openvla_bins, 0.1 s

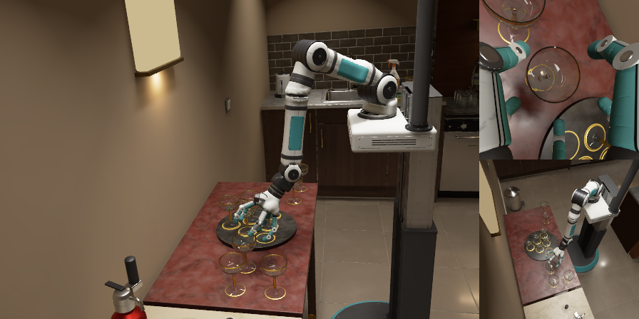R 41 248 1593, -56 82 13, 0 -16 99, 112, tips 0 -65 147, 61 -20 147, 37 52 147, -38 52 147, -60 -20 147. Camera 954, -8 -93 -35

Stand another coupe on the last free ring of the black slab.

127 139 131 128 128 128 181 128 128 128 128 128 128 128 128 128 128 128 128 128 128 128
